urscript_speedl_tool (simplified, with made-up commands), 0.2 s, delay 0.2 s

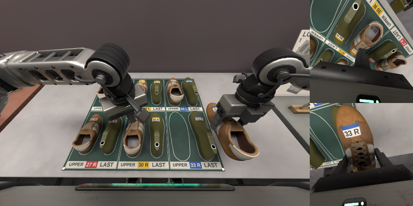R 244 328 153, 0 99 -16, 100 0 2, 76. L -79 319 175, 2 100 1, -88 3 -48, 0. Base. Head 0 53. Camera 446, 0 79 61, 100 0 0

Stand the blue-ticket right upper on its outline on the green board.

right: speedl(in_tool([0.031, -0.194, 0.013, 0.02, 0.01, 0.03]), a=5)
right: rq_move(86)
left: speedl(in_tool([-0.220, 0.114, 0.003, 0.11, -0.07, -1.32]), a=5)
left: rq_move(255)
set_base([0.000, 0.000, 0.00])
set_head([0.00, 0.00])
